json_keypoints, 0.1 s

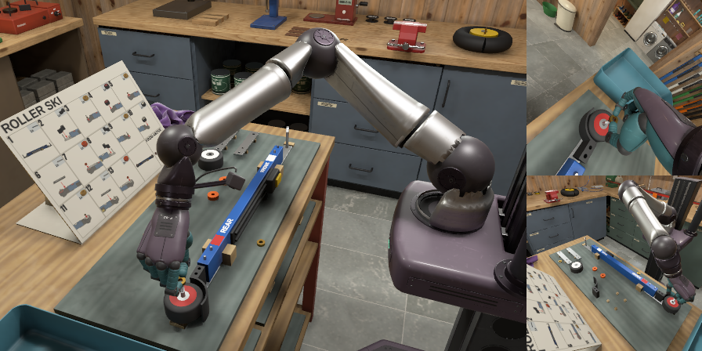R 490 321 93, 0 0 -100, -17 98 0, 5, tips 18 32 107, 19 59 108, 6 45 63, -10 43 56, -22 42 51. Base. Camera 176 784 676, 27 -79 -55, -94 -33 1
{"arm": {"points": [489.6, 321.8, 212.6, 491.8, 309.2, 92.7, 487.5, 333.5, 92.6], "thumb": [17.8, 32.4, 106.5], "index": [19.1, 59.4, 108.2], "middle": [6.4, 44.7, 63.1], "ring": [-9.9, 43.0, 55.6], "little": [-22.1, 42.0, 51.0]}, "base": [0.0, 0.0, 0.000]}

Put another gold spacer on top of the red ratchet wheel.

{"arm": {"points": [488.9, 321.5, 212.6, 490.7, 311.2, 92.7, 487.2, 330.9, 92.6], "thumb": [17.8, 37.3, 103.6], "index": [20.1, 51.6, 104.1], "middle": [6.4, 44.7, 63.0], "ring": [-10.1, 42.4, 56.0], "little": [-21.7, 42.1, 51.1]}}
